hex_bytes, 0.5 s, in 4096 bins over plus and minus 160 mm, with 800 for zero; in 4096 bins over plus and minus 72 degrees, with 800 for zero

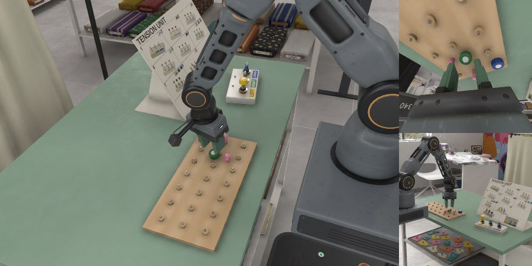R 10 634 730, 17 98 9, -73 7 68, 36. Base. Camera 701, -3 63 77, 100 4 0

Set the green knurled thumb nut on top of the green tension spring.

83E81695A7EE81C7FF9F4800800800
